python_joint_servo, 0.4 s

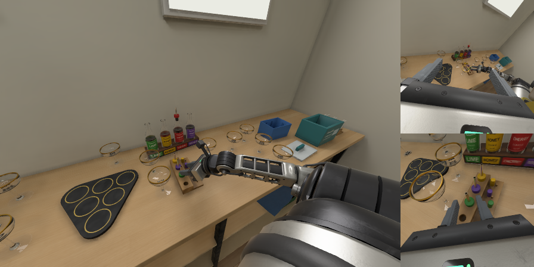R joints -12 59 -9 122 -145 36 22, 452 -286 88, 77 26 -58, 32 -95 0, 40. L joints 116 84 -60 112 -45 68 3, 343 237 568, 52 -78 -33, -78 -60 19, 110. Torso joints 481. Base. Head -42 32. Camera 107 -60 526, 63 -56 -53, -67 -75 0
right.servo_j([-0.207, 1.023, -0.157, 2.122, -2.528, 0.635, 0.379])
right.gripper.move(0.040)
left.servo_j([2.019, 1.461, -1.045, 1.958, -0.792, 1.194, 0.048])
left.gripper.move(0.110)
torso.move(0.481)
base.move(0.000, 0.000, 0.000)
head.move(-0.729, 0.562)

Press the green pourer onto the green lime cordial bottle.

right.servo_j([-0.105, 0.932, -0.265, 2.001, -2.552, 0.605, 0.311])
head.move(-0.730, 0.561)
